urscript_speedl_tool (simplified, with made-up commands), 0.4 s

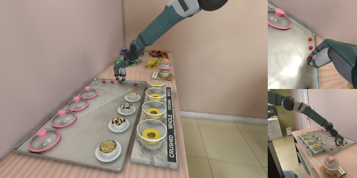R -86 346 773, 0 100 0, -80 0 59, 5, tips 15 32 125, 16 61 125, 7 44 69. Base. Camera 375, -1 46 89, 100 2 0

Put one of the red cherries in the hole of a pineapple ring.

speedl(in_tool([0.000, -0.001, -0.062, 0.00, -0.01, 0.01]), a=5)
rq_move(255)
set_thumb([0.000, 0.000, 0.000])
set_index([0.000, 0.000, 0.000])
set_middle([0.000, 0.000, -0.006])
set_base([0.000, 0.000, 0.000])
